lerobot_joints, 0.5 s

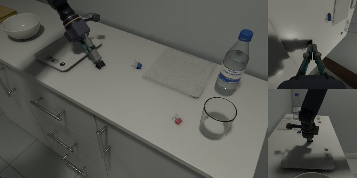R joints -47 63 18 95 -65 66 71, 426 264 833, 43 -53 -73, 46 -57 68, 1. Camera 435 -396 1329, 13 68 -72, 98 -20 -1
{"j1.pos": -47.0, "j2.pos": 63.0, "j3.pos": 18.3, "j4.pos": 95.2, "j5.pos": -65.5, "j6.pos": 66.1, "j7.pos": 70.9, "grip.pos": 1}

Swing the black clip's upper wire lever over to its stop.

{"j1.pos": -13.1, "j2.pos": 54.3, "j3.pos": 34.4, "j4.pos": 106.8, "j5.pos": -57.4, "j6.pos": 39.3, "j7.pos": 46.2, "grip.pos": 0}
